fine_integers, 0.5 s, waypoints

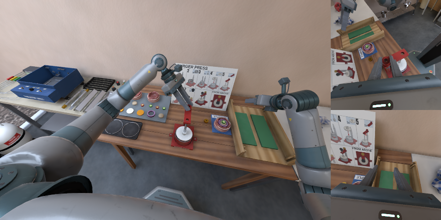R 692 -396 191, 71 0 -71, -1 -100 0, 60. L 554 -26 224, -25 -65 -72, -94 35 1, 27. Base. Camera 133 14 666, 64 13 -76, 20 -98 0
69182,-39620,19149,29030,-109,11989,6030,55438,-2612,22359,13980,-20132,5502,2730,0,0,0

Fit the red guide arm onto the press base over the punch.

69166,-39590,19170,29029,-107,11995,6030,55419,-2579,18885,13965,-20120,5502,0,-14,-15,-1
